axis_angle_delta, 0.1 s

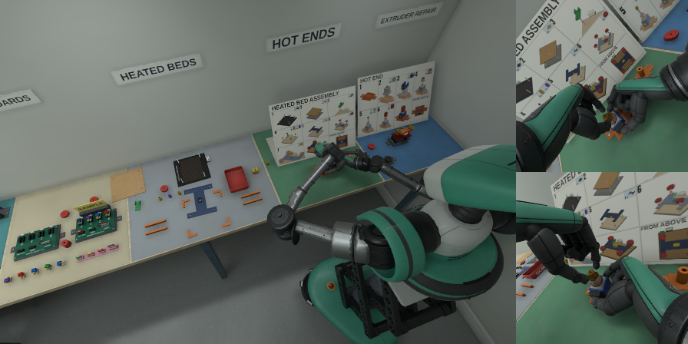R 495 100 34, 0 86 -52, 100 0 1, 21, tips 15 22 124, 14 71 125, 6 45 63, -10 43 56, -22 42 51. L 502 104 85, 1 0 -100, -95 32 -1, 9, tips 15 -30 124, 15 -64 126, 6 -43 74, -10 -40 66, -21 -39 60. Base. Camera -86 590 1061, 54 -15 -83, -31 -95 -3

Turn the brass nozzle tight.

right position: 0.0 -0.1 -0.6; rotation: -0.83 0.56 -0.07 0.6; gripper: 0.6; thumb: -0.1 3.4 -1.2; index: 0.6 -3.5 -1.3; middle: 0.0 0.0 0.0; ring: 0.0 0.0 0.0; little: 0.1 -0.1 0.1
left position: 0.1 0.0 -0.1; rotation: 0.48 0.56 -0.68 0.4; gripper: 0.1; thumb: 0.0 -0.5 0.0; index: 0.1 0.7 0.0; middle: 0.0 0.0 -0.1; ring: 0.0 0.0 -0.1; little: 0.0 0.0 0.0
base: 0.0 0.0 0.0
